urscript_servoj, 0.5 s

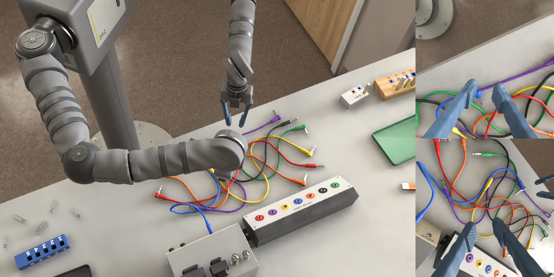R joints 90 45 -87 78 -109 107 -11, 597 -256 217, -8 27 -96, -16 95 28, 26. L joints 78 19 -95 91 -129 87 -29, 536 -6 60, 9 -13 -99, 97 24 5, 26. Camera 767 -806 1411, -19 45 -87, 92 40 1
servoj([1.5786, 0.7857, -1.5242, 1.3640, -1.8993, 1.8678, -0.1851]) # right
rq_move(201) # right
servoj([1.3643, 0.3341, -1.6529, 1.5799, -2.2531, 1.5113, -0.4990]) # left
rq_move(202) # left

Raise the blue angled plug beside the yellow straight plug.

servoj([1.5784, 0.7856, -1.5240, 1.3646, -1.8999, 1.8676, -0.1840]) # right
servoj([1.3792, 0.3241, -1.6970, 1.6359, -2.2184, 1.3959, -0.9372]) # left
